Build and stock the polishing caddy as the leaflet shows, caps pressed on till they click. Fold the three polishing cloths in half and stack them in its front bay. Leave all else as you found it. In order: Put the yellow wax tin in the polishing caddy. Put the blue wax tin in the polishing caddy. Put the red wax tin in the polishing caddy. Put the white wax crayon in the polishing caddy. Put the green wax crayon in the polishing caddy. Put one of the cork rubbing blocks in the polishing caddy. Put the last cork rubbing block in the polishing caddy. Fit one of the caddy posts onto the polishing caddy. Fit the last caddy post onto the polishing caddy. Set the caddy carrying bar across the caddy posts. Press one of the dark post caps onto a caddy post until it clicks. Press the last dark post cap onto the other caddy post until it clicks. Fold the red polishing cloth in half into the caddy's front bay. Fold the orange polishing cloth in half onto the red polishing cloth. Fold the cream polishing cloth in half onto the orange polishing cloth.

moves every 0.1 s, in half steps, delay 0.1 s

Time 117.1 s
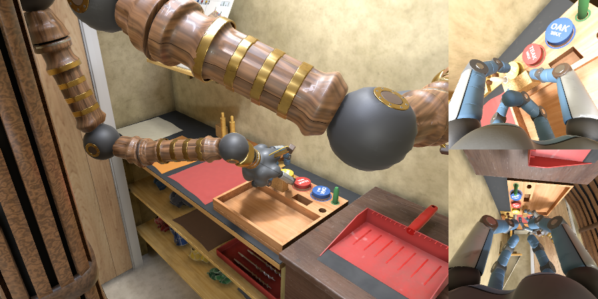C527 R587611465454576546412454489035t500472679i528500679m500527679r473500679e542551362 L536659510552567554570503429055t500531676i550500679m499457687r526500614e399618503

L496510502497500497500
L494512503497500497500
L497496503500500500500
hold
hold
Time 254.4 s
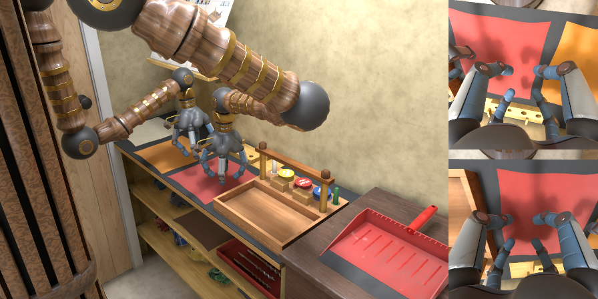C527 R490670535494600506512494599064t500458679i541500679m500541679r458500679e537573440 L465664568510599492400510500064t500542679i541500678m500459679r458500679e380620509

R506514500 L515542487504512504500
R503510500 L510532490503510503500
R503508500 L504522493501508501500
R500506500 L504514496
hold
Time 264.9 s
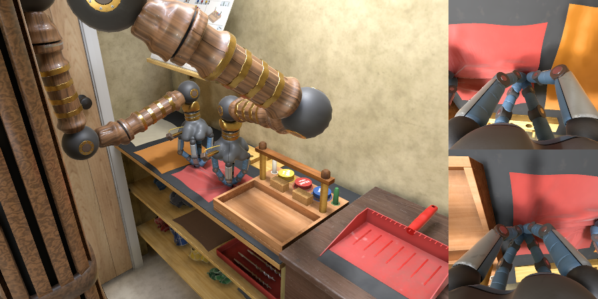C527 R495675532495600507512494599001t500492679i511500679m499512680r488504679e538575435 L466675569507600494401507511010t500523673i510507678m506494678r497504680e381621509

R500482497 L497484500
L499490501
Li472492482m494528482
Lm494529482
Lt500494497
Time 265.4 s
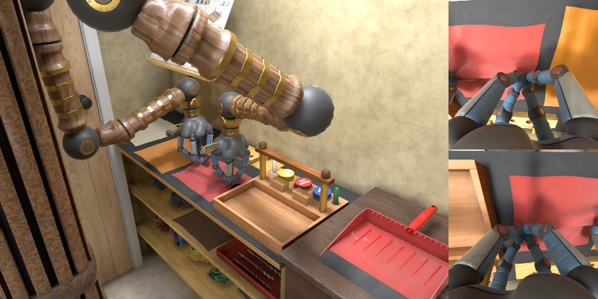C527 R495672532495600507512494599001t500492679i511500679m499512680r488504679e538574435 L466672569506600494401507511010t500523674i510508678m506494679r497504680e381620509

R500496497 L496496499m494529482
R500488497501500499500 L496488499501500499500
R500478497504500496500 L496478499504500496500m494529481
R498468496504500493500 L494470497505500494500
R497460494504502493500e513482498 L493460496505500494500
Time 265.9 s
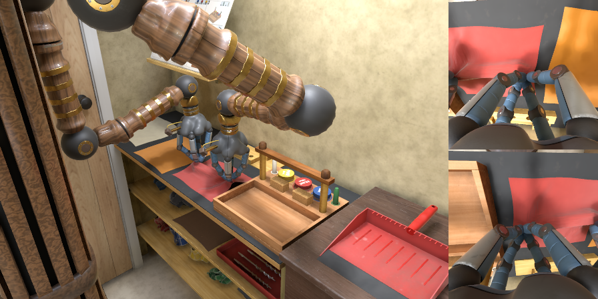C527 R495669532497600509511492599001t500492679i511500679m499512680r488504679e539573434 L466669569509600496401509511009t500524674i510508679m506495680r497504681e380621508

R497452494507502490500e515478495 L494452497507500493500
R497448494508500488500e515480495 L494446497508500488500
R497446494508500488500e514482497 L493446496509500487500
R497446494508500488500e513482495 L493446496511500488500
R498446493509500487500e511482494 L497446494511500488500
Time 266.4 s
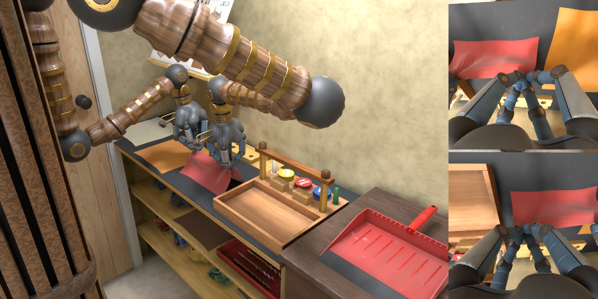C527 R495656531506599516511483598001t500492679i511500679m500512680r489504679e543568432 L465656568518598503402518512009t500523674i510508679m506495680r497504681e375621506

R502448489509498487500e514480491 L498448490509500487500
R505450486509498487500e515480490 L500448489511498485500
R505450483511500485500e514482488 L502448486512498487500
R508452480512500484500e514480485 L506450481512498487500
R515458475511500485500 L512456476512500484500
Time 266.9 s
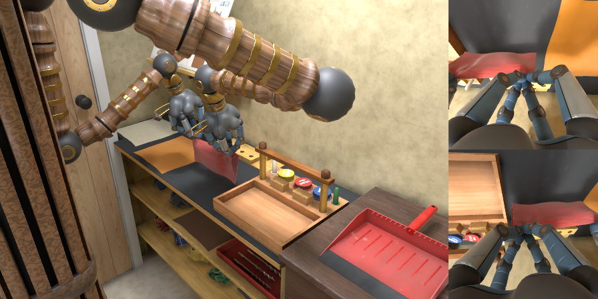C527 R496641528518595526507472596001t500492679i511501679m500513680r489504678e547563429 L467642565530595513405528514009t500523674i510508679m506495680r497504681e369620502

R523470467511500485500 L519468468512500484500
R528480461509498487500 L524478462511498488500
R532486459507498490500 L528486458508498491500
R534490458505500491500e515478451 L531490458508500491500
R534494458504500493500 L531492461507500493500
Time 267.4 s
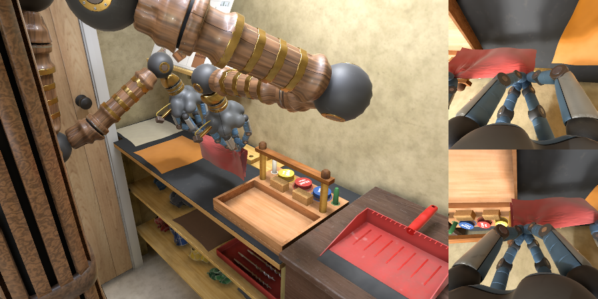C527 R504635519529589535502463593001t500492679i510501679m500513680r489504678e550559419 L474635556540589521409538516009t500523674i510508679m506495680r497504681e363620498

R532494459503500494500 L531492461505500494500
R532494459503500494500 L531494461503500494500
R534494458503500494500 L531496461503500494500
R534496458504500496500e508472445 L531496458504500496500
R532498459503500497500 L532496459504500496500
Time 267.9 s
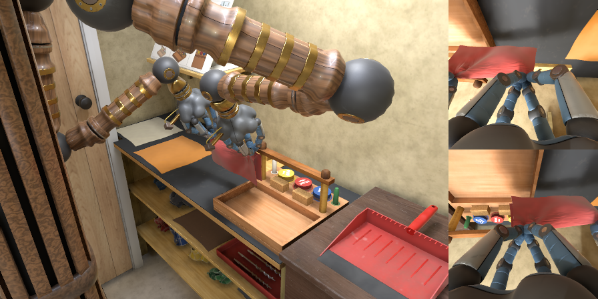C527 R513633508533586538500459591001t500492679i510501679m500513680r489504678e553553403 L483633545545586525411542518009t500523674i510508679m506495680r497504681e363620498

R534498461501500496500 L533496462504500496500
R535498459501500496500 L533498462
R534498461503500497500 L531498461503500497500
R535500459503502497500 L531500461503500497500
R534500461e498470449 L533500462503500497500
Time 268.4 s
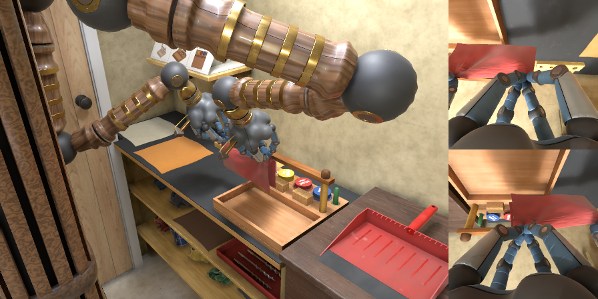C527 R523633497536584541499457590001t500492679i510501679m500513680r489504678e554546387 L493633534547584527412544519009t500523674i510508679m506495680r497504681e367620499

R534500461500500497500 L533498462503500497500
R534498461501500496500 L533500462503500497500
R534500461 L533500462
R534500461501500499500 L531500461501500496500
R534500461501500499500e490466452 L533498462
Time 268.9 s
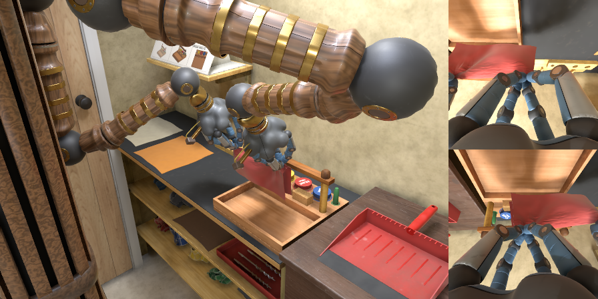C527 R533633486538583542498456590001t500492679i510501679m500513680r489504678e552539373 L503633523549582529413545520009t500523674i510508679m506495680r497504681e374621501

R537500460503500497500e489466457 L533500462501500499500
R534500463e487470458 L531500466
R530500468 L529500469501500499500
R526500472 L523500475
R520500478 L516500480
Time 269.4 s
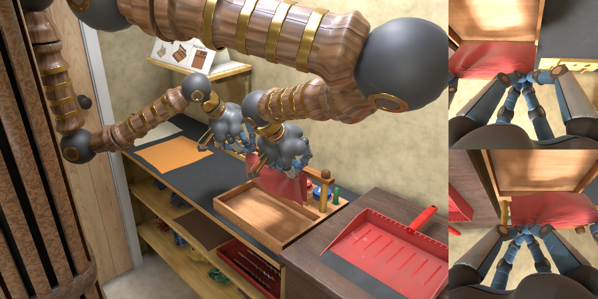C527 R543633476539582543497454589001t500492679i510501679m500513680r489504678e549530360 L513633513551581530414547520009t500523674i510508679m506495680r497504681e382620502

R515500484 L512500484
R510500490 L508500491
R505498494 L504500496
R503498497 L499500499
R500498500
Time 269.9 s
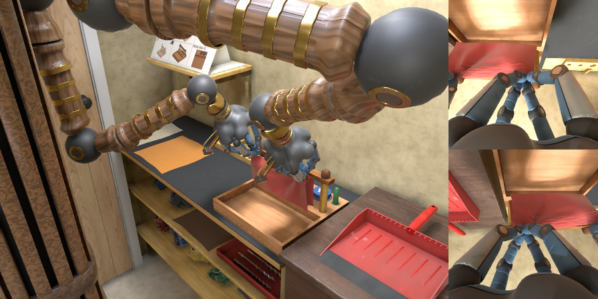C527 R546634473538582543497454589001t500492679i510501679m500513680r489504678e547527356 L516634510551581530414547520009t500523674i510508678m506495680r497504681e386620502

hold
hold
hold
hold
hold
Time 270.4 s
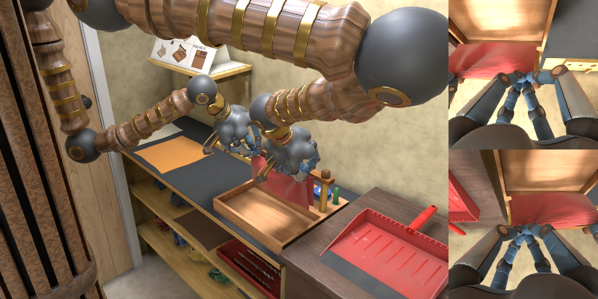C527 R546634473538582543497454589001t500492679i510501679m500513680r489504678e547527356 L516634509551581530414547520009t500523674i510508679m506495680r497504681e386620502

hold
hold
hold
hold
hold
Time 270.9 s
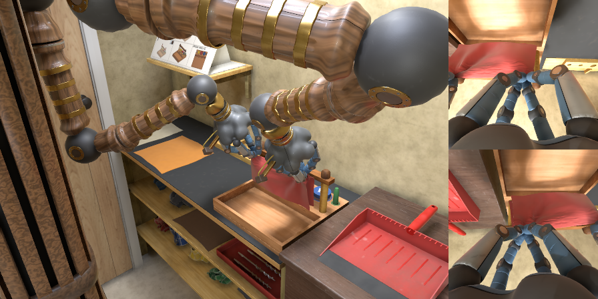C527 R546634473538582543497454589001t500492679i510501679m500513680r489504678e547527356 L516634509551581530414547520009t500523674i510508679m506495680r497504681e386620502

hold
hold
hold
R499502501 L494502503
R499506501 L494506503
R497510503 L496512504
